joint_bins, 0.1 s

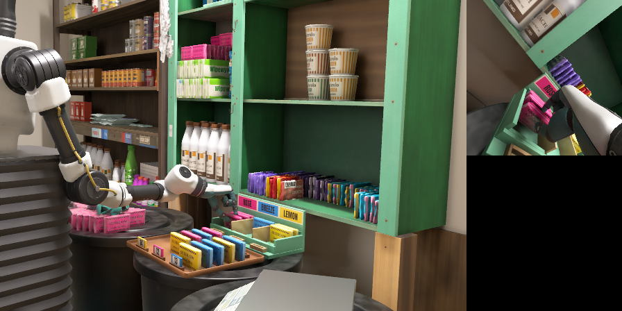R joints 22 2 71 -42 -33 36, 629 -317 708, 35 -34 -87, 88 -20 43, 13, tips 15 27 124, 15 65 126, 7 46 62, -10 43 56, -22 42 51. Torso joints 263. Base. Camera -635 -1417 1087, 75 65 -11, 66 -75 2

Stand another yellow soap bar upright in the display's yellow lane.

128 128 132 132 125 123 35 128 128 128 128 129 128 128 128 129 128 127 129 128 128 128 128 128 128 128
